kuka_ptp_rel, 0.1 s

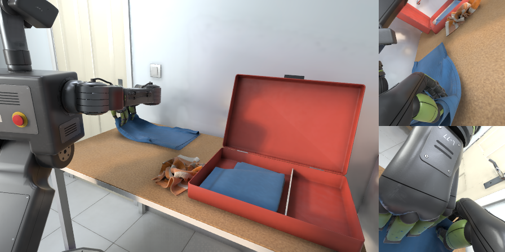R joints 83 23 -90 54 100 -48 -35, 668 -110 76, 12 -6 -99, 54 84 1, 0, tips 17 46 121, 22 61 125, 4 59 124, -12 57 122, -27 59 109. L joints 77 2 -77 42 108 -69 -71, 568 -76 76, 5 -8 -100, 20 98 -7, 0, tips 16 -47 121, 22 -60 125, 4 -58 125, -12 -56 122, -28 -57 109. Torso joints 385. Base. Camera -624 -594 501, 94 9 -33, 10 -99 4

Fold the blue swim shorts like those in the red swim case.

R: PTP_REL {A1 0.57, A2 0.50, A3 0.20, A4 0.72, A5 -0.12, A6 -0.61, A7 0.46}
L: PTP_REL {A1 0.28, A2 0.20, A3 0.40, A4 0.77, A5 0.19, A6 -0.30, A7 0.91}
L: SET_middle({middle_x -0.4, middle_y 1.6, middle_z -0.1})
